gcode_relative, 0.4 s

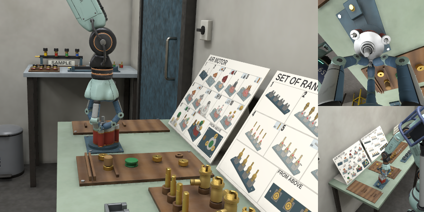R 351 -6 58, 0 3 -100, 56 -83 -3, 11, tips 0 -14 133, 11 7 132, -11 7 132. Base. Camera 225 -1052 364, 27 94 -22, 96 -26 4

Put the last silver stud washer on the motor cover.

G91 G1 X0.2 Y0.0 Z-0.6 A0.0 B0.0 C0.0 S8.9
M100 (thumb) 0.0 -3.2 2.7
M100 (index) 0.1 2.8 1.2
M100 (middle) -1.1 3.6 2.0
